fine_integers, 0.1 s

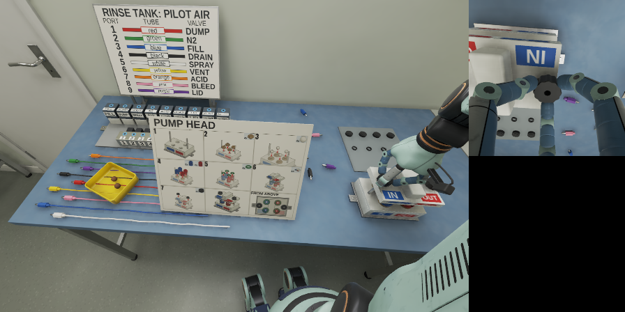R 246 -265 140, 1 -1 -100, 64 77 0, 29, tips 0 -21 146, 20 11 146, -20 13 146. Base. Head -10 53. Camera 48 197 610, 59 -11 -80, -17 -98 0
24591,-26461,13996,10675,29453,-34,2945,0,-2136,14607,1973,1123,14624,-2046,1274,14559,0,0,0,-1759,9264

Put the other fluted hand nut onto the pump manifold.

24692,-26504,14001,17265,26164,80,1422,0,-1189,14206,626,425,14025,-907,431,13966,4,-11,0,-1765,9261
